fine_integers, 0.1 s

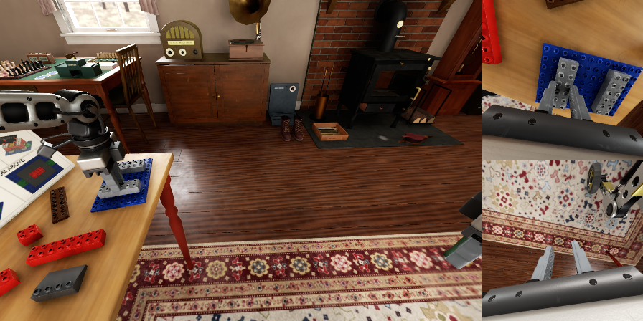R 181 -446 64, 0 0 -100, -20 98 0, 33. L 570 184 43, 1 0 -100, 100 -3 1, 25. Base. Camera 123 -24 408, 76 -22 -62, -28 -96 0
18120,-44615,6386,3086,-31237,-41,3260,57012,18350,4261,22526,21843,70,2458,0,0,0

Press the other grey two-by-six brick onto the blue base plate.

18118,-44617,6386,3086,-31237,-39,3260,57004,18347,3909,22540,21839,67,1525,11,-5,-1
